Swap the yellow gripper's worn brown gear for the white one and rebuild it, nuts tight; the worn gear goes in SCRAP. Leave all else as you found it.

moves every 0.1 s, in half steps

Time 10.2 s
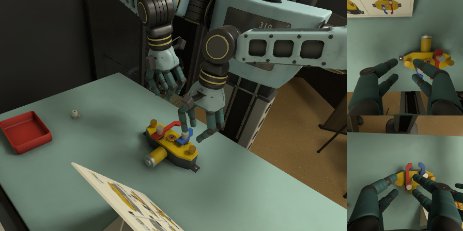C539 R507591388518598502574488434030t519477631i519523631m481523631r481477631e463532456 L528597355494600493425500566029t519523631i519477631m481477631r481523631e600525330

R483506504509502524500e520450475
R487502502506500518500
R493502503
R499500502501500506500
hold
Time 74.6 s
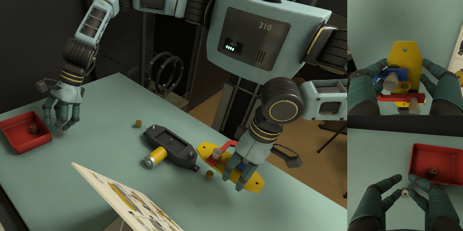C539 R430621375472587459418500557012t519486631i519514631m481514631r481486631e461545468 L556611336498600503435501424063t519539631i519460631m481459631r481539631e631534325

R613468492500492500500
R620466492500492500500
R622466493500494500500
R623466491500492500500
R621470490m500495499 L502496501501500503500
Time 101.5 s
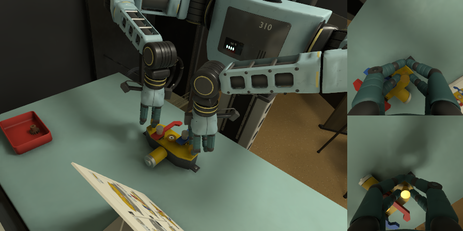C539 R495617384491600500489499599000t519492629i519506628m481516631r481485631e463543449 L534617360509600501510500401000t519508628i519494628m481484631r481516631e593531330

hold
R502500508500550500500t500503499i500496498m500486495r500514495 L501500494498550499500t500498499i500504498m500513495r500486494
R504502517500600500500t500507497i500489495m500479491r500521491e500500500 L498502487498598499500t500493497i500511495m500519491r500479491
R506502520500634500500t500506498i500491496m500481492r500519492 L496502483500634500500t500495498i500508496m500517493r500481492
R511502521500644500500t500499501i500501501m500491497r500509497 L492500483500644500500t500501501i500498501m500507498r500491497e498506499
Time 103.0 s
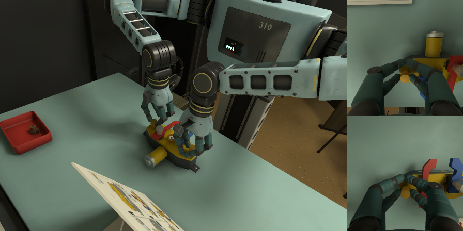C539 R502617388505600507574501432002t519490630i519508628m481517631r481485631e463545449 L526617356495600493427501568003t519511629i519492628m481483631r481516631e593535329

R498498503500468500500t500487502i500514503m500504500r500495500 L506498499502468501500t500512502i500486503m500496500r500505500
R491496506500416500500i500512502m500504500r500494500 L513496494500416500500i500488502m500496500r500505500
R486496508500382500500m500504500r500495500 L519496493499382502500i500493501m500496500r500505500e498490503
R484496507500368500500t500499500i500503500m500502500r500498500 L521496496499368502500r500502500e498490503
R483498504500366500500 L522498499499366502500m500499500e498490503
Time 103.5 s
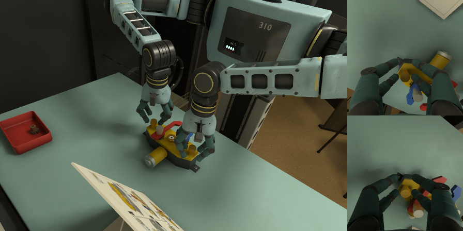C539 R499617389500600509600500495026t519479631i519521631m481521631r481479631e463545449 L529617355499600491400500507026t519521631i519479631m481478631r481521631e593534329

R482498498500366500500 L521498504500364500500e495492504
R483500494500366500500 L522500506499364497500e492494505
R485500491500364500500 L520500510499364497500e496496502
R488500488500364500500 L517500515500364500500e496498502
R491498485500364500500 L513500517500366500500e496496502
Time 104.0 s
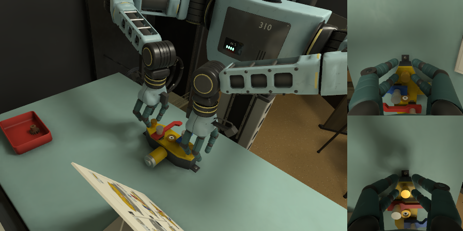C539 R496617387493600505557499582026t519479631i519521631m481521631r481479631e463544449 L533617357507600495443500418026t519521631i519479631m481478631r481521631e593532330

R493498484499366502500 L509498520500366500500e495494504
R496498483499374502500t500505500i500495500m500494500r500505500 L507498519500372500500t500495500i500505500m500505500r500495500
R499500490499414502500i500490500m500490500 L504498512500412500500t500490500m500510500r500490500
Rt500505500i500496500m500495500r500506500 L503500507500458500500t500496500r500496500
Rt500505500i500496500m500501500r500506500 Lt500495500i500505500m500504500r500501500
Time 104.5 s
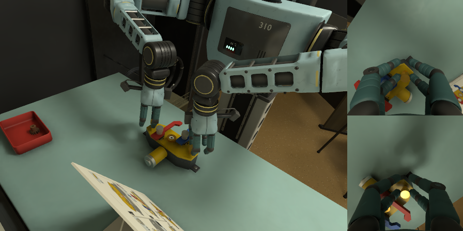C539 R495617385491600500492500600014t519484631i519515631m481517632r481483632e463544449 L534617360509600500507500400015t519515631i519483631m481484632r481518632e593531330

R503498499500498500500t500501500m500497499r500503499 L502500501500498500500t500497500i500505500m500499499
R502498501500498500500t500505498i500491497m500489496r500510496 L502500501500498500500t500499500i500502500m500502499r500498499
R503500502500504500500t500509495i500484493m500480492r500518492 L503500499500504500500t500498499i500504498m500508498r500491498
R504500509500546500500t500512494i500480490m500475489r500523489e500494500 L501500494500546500500t500494497i500511495m500517495r500484495
R505498515500594500500i500486493 L498500487500594500500t500488494i500518491m500524490r500477490
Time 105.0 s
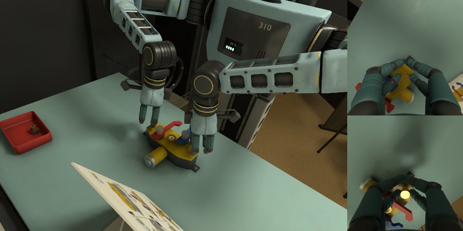C539 R494617385491600501506500600000t519492628i519504627m481515631r481484631e463544449 L534617360509600499493500400000t519509629i519492628m481485631r481517631e593531330

R509498520500630500500t500504499i500494497m500481492r500519492 L496500483500630500500i500516492m500524489r500477490
R512498519500644500500t500497502i500504502m500491497r500509497 L493500481500644500500r500477489e499508497
R516498517500648500500t500494502i500508503m500495498r500504498 L489500484500646500500t500499500i500502499m500515494r500485494e498504499
R520498513500648500500 L484500488500648500500t500506502i500492502m500505498r500495498e498504499
R523498509500648500500t500499500i500502500m500490497r500508497 L481500493500646500500e498506499
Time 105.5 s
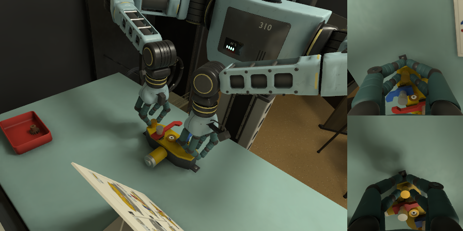C539 R497617389496600508590500543007t519487630i519510629m481517631r481483631e463544449 L531617356504600493409501458001t519510629i519492628m481485631r481517631e593533330

R523498505500648500500t500507497i500491495m500482492r500517493 L480500497500646500500i500494502
R523498498500648500500t500512495i500483492m500476489r500523489 L481498500499646502500t500497499i500505499m500514495r500487496
R522500495500644500500 L482498503499642502500t500490496i500514494m500522490r500479491
R517498492500620500500t500503498i500494497m500480491r500518492 L485500505499620502500t500489495i500517492m500524488r500477489
R512498491500592500500t500499500i500500499m500485494r500513495 L489500507502592501500i500512494m500523489r500478490
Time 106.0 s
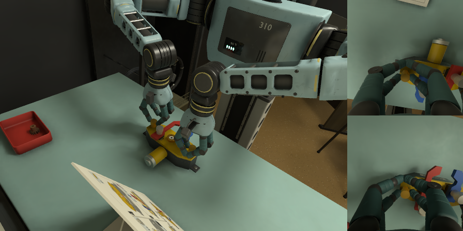C539 R502617389503600508588501452000t519492628i519503626m481516631r481485631e463546449 L527617356496600492413501549000t519507628i519495627m481485631r481516631e593535329

R506498494500558500500t500496501i500504501m500490496r500509496e500496500 L494498506502556501500t500499499i500504498m500516493r500484493
R503498495498534499500t500491503i500512504m500498499r500501499 L496498502500530500500t500508502i500492502m500504498r500496498
R501498498t500488503i500517505m500505500r500496500 L499498502500514500500t500514503i500483504m500495500r500504500
Rm500505500r500495500 Lt500513503m500494500r500505500
Rm500505500 Lm500494500r500505500
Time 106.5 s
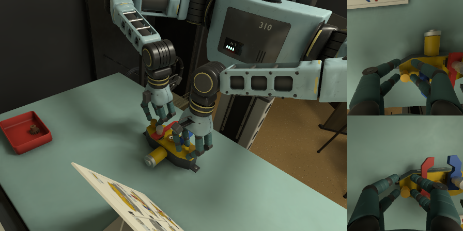C539 R502617388506600506571500430024t519479631i519519631m481520631r481480631e463545450 L526617356494600494430500571022t519520631i519482630m481481631r481520631e594536329

Rm500502500 Lm500497500r500503500
Rt500500501i500501500r500499500 Lt500500501r500501500
R501500503500492500500t500501500 L504500500499492502500t500499500
R497500505500456500500 L508500498499454502500e499492502
R490500508500412500500 L513500494499410502500
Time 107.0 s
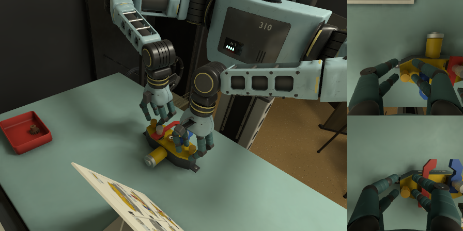C539 R502617388505600507581500441026t519479631i519521631m481521631r481479631e463545450 L526617356495600493420500560025t519521631i519479631m481479631r481522631e594535329

R488498509500382500500 L519500493500380500500
R484498507500370500500 L519500495500368500500
R485498502500366500500 L522498499500366500500e495492504
R482500498499366502500t500499500 L521498504500366500500e495492504
R483500494499366502500 L521498508500366500500e495492504
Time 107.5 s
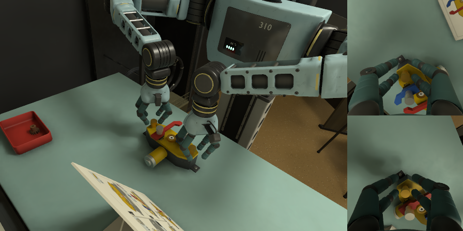C539 R498617389497600508594500534026t519479631i519521631m481521631r481479631e463545450 L531617355502600492406500466025t519521631i519479631m481479631r481522631e593533329

R484500492499366502500 L519500512500366500500e495494504
R488498488500366500500e501490494 L517500515500366500500e495494504
R492498486500366500500e501488498 L513500517500366500500
R494498482499366502500 L510498518501366498500
R496498483499372502500t500506500i500495500m500495500r500506500 L507498519501374498500t500495500i500505500m500505500r500495500
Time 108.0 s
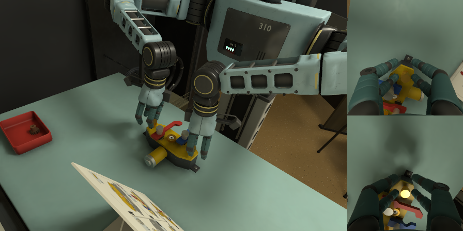C539 R495617386492600502521500598026t519479631i519521631m481521631r481479631e463544449 L534617359508600498479500402025t519520631i519479631m481479631r481521631e593532330

R499498490499414502500t500510500r500510500 L504498512500414500500i500510500r500490500
Rt500505500i500495500m500495500r500505500 Lt500495500m500505500r500494500
Rt500505500i500495500m500495500 Lt500495500i500504500m500505500r500501500
R502500501500496500500i500495500m500499500r500499500 L503500502500496500500t500499500m500503499r500497499
Rt500504499i500494498m500493498r500508498 Lt500495498i500507497m500510496r500489496
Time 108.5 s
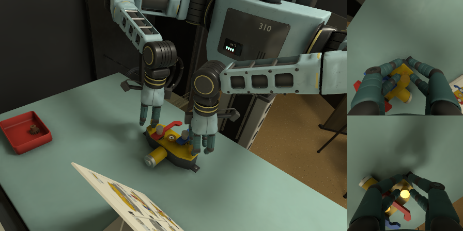C539 R495617385491600500492500600009t519488631i519513631m481517632r481482632e463544449 L534617360508600500508499400010t519514631i519487631m481483631r481517631e593532330

R502500501500504500500t500508496i500488494m500485494r500517494 L500500500500504500500t500491495i500515493m500518492r500480492
R503500507500546500500t500513494i500481490m500478490r500525489 L500500493500546500500t500487493i500520489m500524488r500475488
R505500515500594500500t500511494i500483490m500476488r500525487 L498498487500594500500i500515492m500523489e498502499
R507500519500630500500t500506497i500491495m500480490r500521490 L494498482500630500500t500495498i500508496m500520491r500480491e499504497
R511498521500644500500t500498500i500501500m500490496r500511496 L492498483500644500500t500503501i500498501m500510496r500490496e499506497
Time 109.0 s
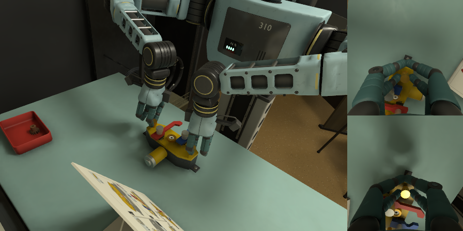C539 R495617387492600504546500589000t519494628i519505627m481516631r481485631e463544449 L533617357508600496455500411000t519508628i519496627m481484631r481515631e593532330

R517498518500646500500t500494502i500507502m500496498r500505498 L488498485500648500500t500507503i500492503m500504499r500496499e498506499
R519498514500646500500i500507502 L483498489500648500500m500504499e501506498
R521500511500646500500t500499501i500502501m500491497r500509497 L481498493500648500500t500501500i500498500m500508497r500491497e501506498
R524500508501646498500t500507497i500490496m500482493r500518492 L480500497499648502500t500493497i500509496m500517493r500482493e502510497
R523498500501646498500t500512494i500482492m500475489r500525488 L482500503499648502500t500487494i500517491m500524488r500475488e502508497
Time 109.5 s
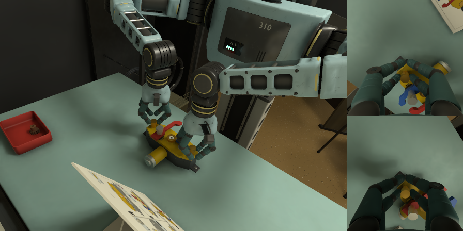C539 R499617389500600508600500499000t519493628i519506627m481516631r481485631e463545450 L529617355500600491400500501000t519509628i519495627m481484631r481516631e593534329

R523498498501642498500t500511495 L481500507499644502500m500523489e502510497
R518498494500618500500t500505498i500492496m500480491r500521491 L486498510500620500500t500496499i500507497m500519492r500479491e501506498
R513498494500588500500t500501500i500498499m500485494r500516494 L491498511500588500500t500499500i500502499m500514494r500484494
R509498496500554500500t500497501i500502501m500490496r500511496 L497498508502554501500t500503501i500497501m500510496r500489496
R506498499500522500500t500490502i500511503m500498499r500502498 L501498506502524501500t500509502i500488503m500501499r500498498
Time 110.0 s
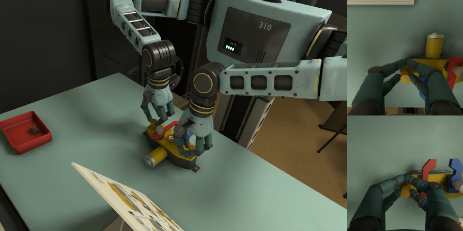C539 R502617388505600507574501433000t519492629i519507628m481516631r481484631e463546450 L526617356494600493425500567000t519510628i519494627m481484631r481516631e594535329

R498498503500468500500t500486503i500516504m500504500r500495500 L507500500502470501500t500513503i500483504m500496500r500504500
R490498508500418500500t500488502m500505500r500494500 L514500497500418500500i500485504m500495501r500505500
R486500508500384500500m500505500r500495500 L519498495500384500500m500495500r500505500
R484500507500370500500m500503500r500497500e501492498 L521498496500370500500i500496501m500497500r500503500
R482500503500366500500m500501500r500499500e501490494 L522500499500368500500m500499500r500501500e495492504
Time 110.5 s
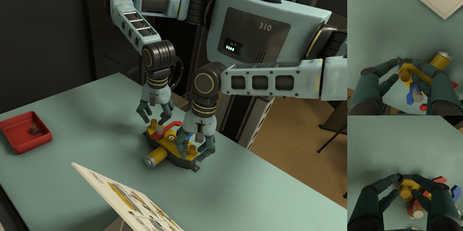C539 R499617389500600509600500494027t519478631i519521631m481522631r481478631e463546450 L529617355499600492400500506027t519522631i519478631m481479631r481522631e594535329

R482498498500366500500 L521500504498366499500t500499500i500501500
R484498495500366500500t500501500i500499500r500501500 L519498507498366499500i500501500
R485500493499366502500 L519500512500366500500
R487500490499366502500 L515498514500366500500
R491498485499366502500e502492497 L514498516500366500500e495494504
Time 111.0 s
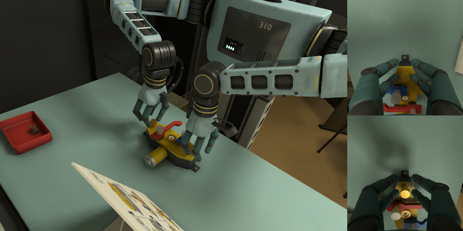C539 R496617388493600505558500582026t519479631i519521631m481522631r481479631e463545450 L533617357507600495443500418025t519521631i519479631m481479631r481522631e593533329

R494498482499366502500 L510498518500366500500e495492504
R496498483500374500500t500505500i500495500m500494500r500505500 L507500519500376500500t500495500i500505500m500506500r500495500e498492503
R500498488500414500500m500490500 L505500515500416500500m500510500r500490500
R500500496500460500500t500505500i500495500m500495500r500505500 L503500507t500495500i500505500m500505500r500495500
Rt500505500i500495500m500500499r500502500 Lt500495500i500505500
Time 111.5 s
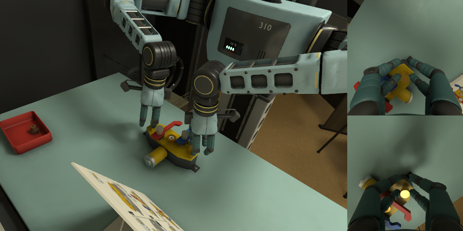C539 R495617385491600500494499600016t519484631i519516631m481517632r481482631e463543449 L534617360508600500506499400015t519515631i519484631m481483632r481517631e593532330

R500500500499498502500t500503500i500497500m500498500 L502500501502496501500t500496500i500505500m500500499r500501499
R502500501499498502500t500503498i500494497m500491497r500508497 Lt500497499i500505499m500508498r500493498
R502498501500504500500t500507496i500487494m500483494r500516494 L502500501500504500500t500494497i500511495m500516494r500484495
R504498509500546500500t500512494i500480490m500475489r500524489 L501498494500546500500t500489494i500518490m500524489r500476490
R505498515500594500500t500511495i500483491m500475488r500524488 L498498487500594500500t500489494i500518490m500525488r500475488
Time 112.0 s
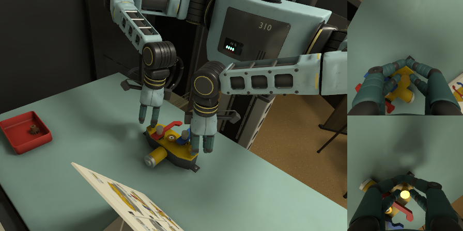C539 R495617385491600501508500600000t519492628i519504627m481515631r481484631e463544449 L534617359508600499492500400000t519507628i519496627m481485631r481516631e593532330

R509498520500630500500t500505498i500492496m500479490r500520491 L496498483500630500500i500512493
R512498519500642500500t500498501i500502501m500489496r500510496e501502498 L492498483500642500500t500499499i500503498m500516493r500484493
R516498517500646500500t500494502i500508503m500495498r500504498 L488498485500646500500t500506502i500493503m500506498r500494498e498504499
R520498513500648500500t500494502 L486498489499648502500t500506502i500492503m500505498r500495498e501502498
R521498508500648500500t500498501i500502501m500490497r500509497 L483498494499648502500e498502499
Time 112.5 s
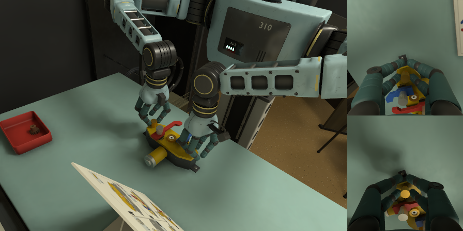C539 R497617389496600508591500541007t519487630i519510629m481516631r481483631e463544449 L531617355504600493409500459005t519512629i519490629m481484631r481517631e593534329

R523500505500646500500t500507497i500491495m500481492r500518493 L480500497499646502500t500497499i500504498m500514495r500486495e501506498
R523498500500646500500t500513495i500482491m500475488r500524489 L480500502499646502500t500490496i500515493m500523490r500477490e501508498
R521498496500642500500i500485492m500475488 L481498507499642502500t500488495i500518491m500525488r500475488
R518498494501616498500t500504498i500493496m500479490r500520491 L486498508500616500500i500513493
R512498496501584498500t500500499i500499499m500484493r500515494 L490498508500586500500t500496498i500506497m500520491r500479491
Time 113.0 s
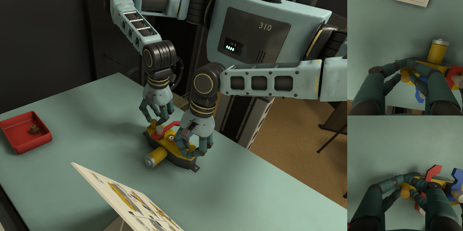C539 R502617389504600508583501445000t519492628i519504626m481515631r481484631e463545449 L527617356496600493417500555000t519507628i519496626m481485631r481516631e594535329

R507498497500552500500t500496501i500503501m500489496r500510496 L496498507500552500500t500501500i500501499m500514494r500485494
R506498499500528500500t500491503i500512504m500498499r500501499 L500498504499528502500t500509502i500490503m500503498r500496498
Rt500488503i500517504m500505500r500495500 Lt500514503i500483504m500495500r500504500
R502500501498504499500t500490502i500515504m500505500r500495500 L503498502500504500500i500484504m500494500r500505500
Ri500509502m500505500r500495501 Lm500494500r500505500
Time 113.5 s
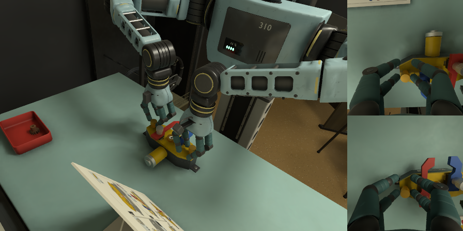C539 R502617388506600507572500431024t519479631i519519631m481520631r481480631e463545450 L526617356494600493428500569023t519521631i519481630m481481631r481520631e594536329

Rm500503500r500498500 L502500501m500497500r500503500
Rm500501500r500499500 Lr500501500
R502498501500494500500t500501500i500500501 L502500501500492500500t500499500
R497498505500456500500i500499500 L507498497500456500500
R490498508499414502500 L511498493500414500500
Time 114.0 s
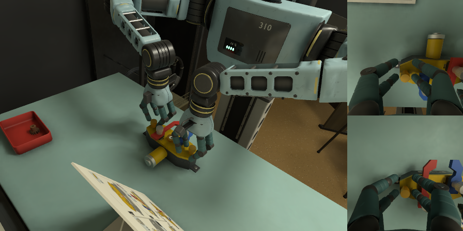C539 R502617389505600507581500442026t519479631i519521631m481521631r481479631e463546450 L526617356495600493419500558026t519521631i519479631m481479631r481522631e594536329

R486498508499382502500i500500499 L516500493500384500500e496494502
R482498506502372501500 L519500495499372502500e495490504
R483498501502368501500 L521500501500368500500e495490504
R482500498502368501500 L521498504500368500500
R484500495500368500500 L519498507500368500500
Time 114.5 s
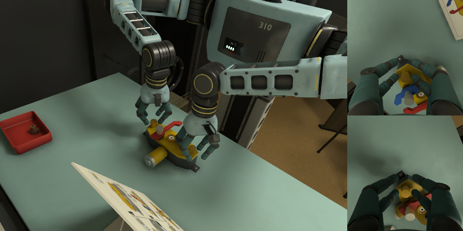C539 R498617389497600509594500534026t519480631i519521631m481521631r481479631e463545449 L530617355503600492406500466026t519521631i519479631m481479631r481522631e593534329

R486500492500368500500t500499500 L517498511500368500500
R488498488499366502500e500490500 L517500515500366500500
R490498486499366502500 L514500516501366498500e495494504
R493498484499366502500 L510500518501366498500
R498498485500376500500t500505500i500495500m500495500r500505500 L507498519500376500500t500495500i500506500m500505500r500494500
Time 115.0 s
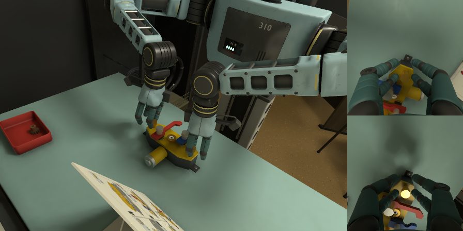C539 R495617386491600502522500598026t519479631i519521631m481521631r481479631e463544449 L533617359508600498478500402026t519521631i519479631m481479631r481521631e593533330

R500500488500416500500t500510500i500490500r500510500 L503500514500416500500t500491500i500510500r500490500
R500500496t500504500m500495500r500504500 Lt500496500i500505500m500505500r500495500
Rt500505500i500496500m500495500r500505500 Lt500496500i500505500m500505500r500499500
R502498501500496500500t500501500m500497499r500503499 L503498502500496500500t500499500i500503499m500504499r500495499
Rt500506498i500493497m500490496r500511496 Lt500494498i500510496m500511496r500487495
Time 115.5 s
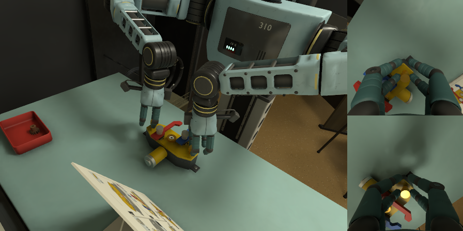C539 R495617385491600500494500600010t519487631i519513631m481517632r481483632e463544449 L533617360508600500506500400010t519513631i519487631m481483632r481517632e593532330

R502500501500506500500t500510495i500485493m500482492r500519492 L503500499500504500500t500489495i500517492m500519491r500479491
R504500509500546500500t500514493i500480489m500476488r500525488 L501500494500546500500t500487494i500519490m500524489r500475488
R505498515499594502500t500510495i500485492 L498498487500594500500m500523489
R509498520500630500500t500505498i500492496m500480491r500520491 L496498483500630500500t500498499i500504498m500515494r500484493
R513498520500642500500t500498501i500502501m500490497r500511496e500500500 L492498483500644500500t500505502i500493502m500505498r500495498
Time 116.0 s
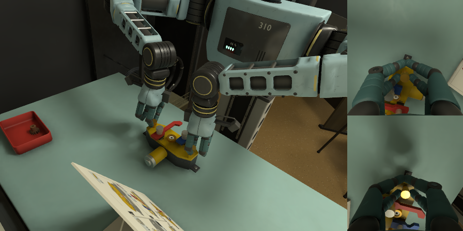C539 R495617387492600504547500588000t519493628i519505627m481516631r481485631e463545449 L533617358508600496453500412000t519508628i519495627m481484631r481515631e593533330

R517498518500646500500t500494503i500508503m500496499r500504499 L488498485499646502500t500506502i500492503m500504499e501504498
R520498513500648500500t500495502 L486498489499646502500i500494502r500495498e501502498
R524498508500648500500t500499500i500502500m500492497r500509497 L484498492499646502500t500497498i500505498m500513495r500487495
R524500503500646500500t500507496i500490495m500482492r500518492 L482500496500646500500t500489495i500516493m500522490r500478490
R523500500501646498500t500512494i500482491m500476489r500525488 L481500500500648500500t500488494i500518491m500524488r500476488
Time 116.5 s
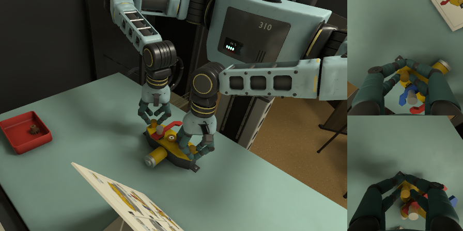C539 R499617389499600508600501497000t519492628i519506627m481516631r481485631e463545449 L529617355500600492400500503000t519508628i519496627m481484631r481514631e593535329

R523498498501642498500 L482500503499642502500t500492497i500512494e501506498
R518498494501614498500t500505498i500492496m500481491r500520490 L487498506499614502500t500499500i500503499m500515494r500485494
R513498494500582500500t500501500i500498499m500486495r500515494 L492498505499580502500t500503501i500497500m500510496r500490496
R509498496500548500500t500497501i500503501m500490496r500510496 L496498502499548502500t500505502i500494502m500506498r500494498
R506498499500520500500t500490502i500511503m500498499r500501498 L500498500502520501500t500509502i500488503m500501499r500501499
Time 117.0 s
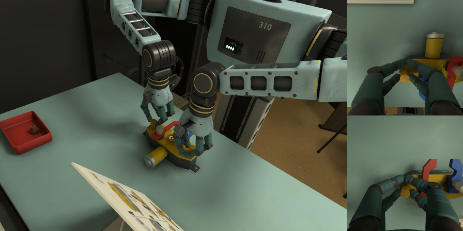C539 R502617388505600507575501434000t519491628i519506627m481516631r481484631e463546449 L526617356494600493425500566002t519511629i519492628m481483631r481515631e594536329

R498498503500468500500t500486503i500516504m500504500r500495500 L505500496500468500500t500511502i500485503m500496500r500505500
R490500508500418500500i500515503m500505500r500495500 L511500493500418500500t500509501i500488502r500506500
R485500509500384500500i500509502m500505500r500495500 L518500494500384500500t500505501i500493502m500496501
R484500507500372500500r500498500 L521498496500372500500i500497501m500498500e498490503
R483498504500368500500m500501500e502492497 L523498500500368500500m500499500r500501500
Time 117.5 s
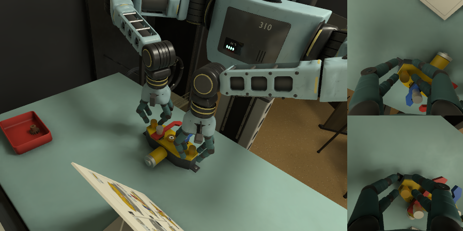C539 R499618389500600509600500494027t519478631i519521631m481521631r481479631e463546450 L529617355499600492400500505026t519522631i519479631m481479631r481521631e594535329

R482498498500368500500e500490496 L521498504500368500500
R483498494499368502500t500501500i500499500 L521500508500368500500
R485498491499368502500 L517498511500368500500
R488500488499368502500 L517502515501368498500
R491498485500368500500 L514500516501368498500
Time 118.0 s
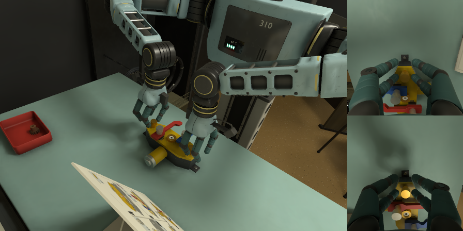C539 R496617387493600505559500581026t519479631i519521631m481521631r481479631e463545449 L532617357506600495442500419026t519522631i519479631m481479631r481522631e593533329

R493498484500368500500 L510500518501368498500
R496498483499376502500t500505500i500496500m500495500r500505500e502492497 L507498519500376500500t500495500i500505500m500505500r500494500
R499498490499416502500m500490500r500510500 L505498515500416500500m500510500r500490500
Rt500505500i500496500r500505500 L503498507t500495500i500505500m500505500r500495500
Rt500505500i500496500m500501500r500505500 Lt500495500i500505500m500499500r500501500
